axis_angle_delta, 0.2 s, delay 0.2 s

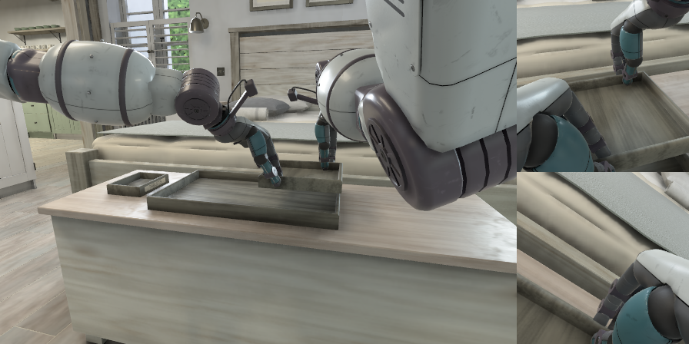R 972 -195 92, 1 0 -100, 100 0 1, 3, tips 21 50 152, 29 73 154, 6 74 154. L 795 -94 92, 1 -49 -87, -100 -1 -1, 0, tips 21 -46 152, 25 -68 154, 9 -55 80. Camera 136 -235 280, 93 26 -25, 27 -96 -1

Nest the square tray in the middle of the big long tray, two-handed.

right position: -0.3 9.8 0.2; gripper: 0.0; thumb: 0.3 2.8 -1.2; index: 0.0 -1.6 -0.7; middle: 0.0 -0.9 -0.5
left position: -0.3 9.7 0.1; rotation: -0.07 0.49 -0.87 0.3; thumb: 0.4 -2.8 -1.2; index: 0.6 2.9 -1.4; middle: 0.0 0.0 0.0
